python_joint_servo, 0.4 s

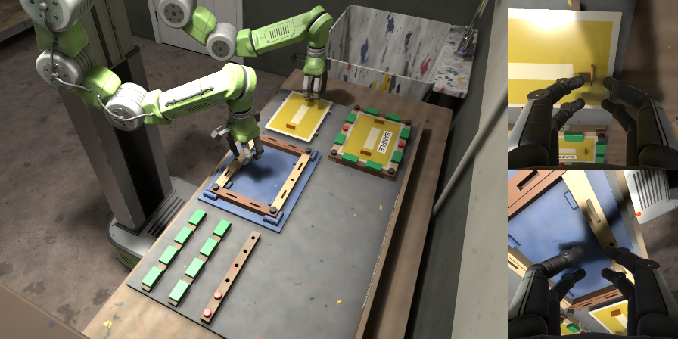R joints -19 -15 51 81 125 148 -12, 441 -54 84, 3 9 -100, -89 46 2, 23, tips 18 -20 146, 18 20 146, -18 19 147, -18 -19 147. L joints 21 -2 41 73 132 135 19, 506 349 64, 10 0 -99, 0 100 0, 24, tips 18 20 146, 18 -20 147, -18 -20 147, -18 20 147. Torso joints 725. Base. Camera 800 -720 813, -31 62 -72, 89 45 0
right.servo_j([-0.331, -0.270, 0.887, 1.410, 2.174, 2.583, -0.201])
right.gripper.move(0.023)
right.move_thumb(0.018, -0.020, 0.146)
right.move_index(0.018, 0.020, 0.146)
right.move_middle(-0.018, 0.019, 0.147)
right.move_ring(-0.018, -0.019, 0.147)
left.servo_j([0.362, -0.027, 0.708, 1.271, 2.301, 2.354, 0.340])
left.gripper.move(0.024)
left.move_thumb(0.018, 0.020, 0.146)
left.move_index(0.018, -0.020, 0.147)
left.move_middle(-0.018, -0.020, 0.147)
left.move_ring(-0.018, 0.020, 0.147)
torso.move(0.725)
base.move(0.000, 0.000, 0.000)

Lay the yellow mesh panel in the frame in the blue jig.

right.servo_j([-0.552, 0.062, 0.624, 1.332, 2.158, 2.514, 0.507])
right.move_middle(-0.018, 0.020, 0.147)
left.servo_j([0.363, -0.028, 0.707, 1.271, 2.303, 2.354, 0.340])
left.move_thumb(0.018, 0.020, 0.147)
